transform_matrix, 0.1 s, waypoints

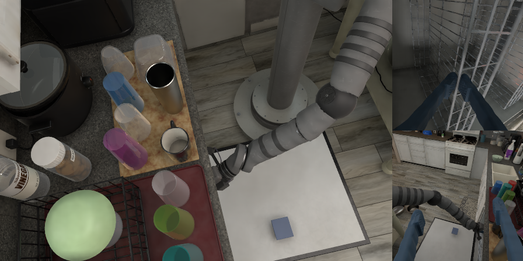R 345 -57 1346, 39 84 -38, 92 -32 24, 124. L 779 92 710, 78 -34 -52, -42 32 -85, 4. Camera 820 349 1834, -20 -33 -92, -64 76 -14
right matrix: -0.079 0.916 0.394 0.345 0.441 -0.323 0.838 -0.057 0.894 0.240 -0.378 1.346; gripper: 0.124
left matrix: -0.460 -0.424 0.780 0.779 -0.882 0.325 -0.343 0.092 -0.108 -0.845 -0.523 0.710; gripper: 0.004

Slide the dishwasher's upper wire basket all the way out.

right matrix: -0.079 0.915 0.394 0.344 0.441 -0.323 0.838 -0.057 0.894 0.240 -0.378 1.346
left matrix: -0.465 -0.423 0.778 0.726 -0.878 0.329 -0.347 0.134 -0.109 -0.845 -0.524 0.709; gripper: 0.000
